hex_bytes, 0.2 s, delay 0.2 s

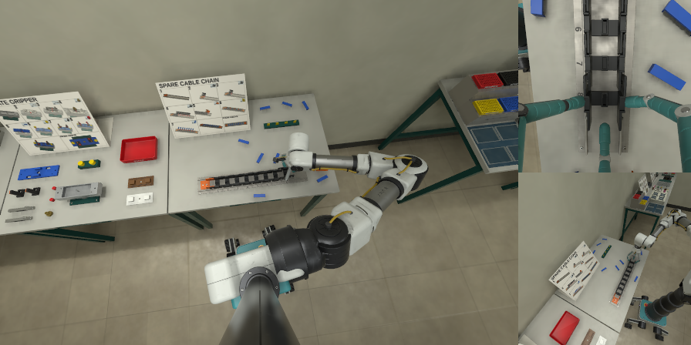R 147 1050 409, 0 100 1, 38 -1 93, 46, tips 0 -35 198, 30 18 199, -16 9 196. Base. Camera 1095, 0 93 36, 100 0 0

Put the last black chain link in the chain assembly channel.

806804825800800800D22800800800800800800800800800800800800
